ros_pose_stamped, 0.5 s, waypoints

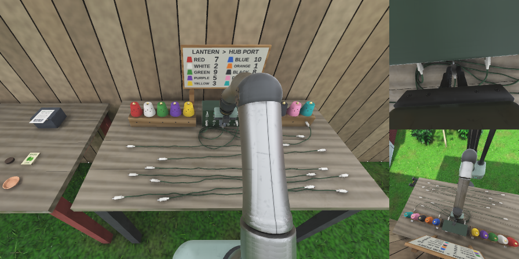R 685 -4 57, 23 0 -97, 0 -100 0, 12. Base. Head 0 46. Camera 13 150 704, 70 0 -72, 0 -100 0
pose: {position: {x: 0.6846, y: -0.0039, z: 0.0570}, orientation: {x: 0.993, y: 0.002, z: 0.115, w: 0.002}}
gripper: {position: 0.0117}
base: {forward: 0.0000, left: 0.0000, turn_left: 0.000}
head: {pan: 0.000, tilt: 0.799}

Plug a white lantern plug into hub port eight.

pose: {position: {x: 0.6876, y: -0.0034, z: 0.0569}, orientation: {x: 0.993, y: 0.003, z: 0.114, w: 0.002}}
gripper: {position: 0.0000}
base: {forward: 0.0000, left: 0.0001, turn_left: 0.000}
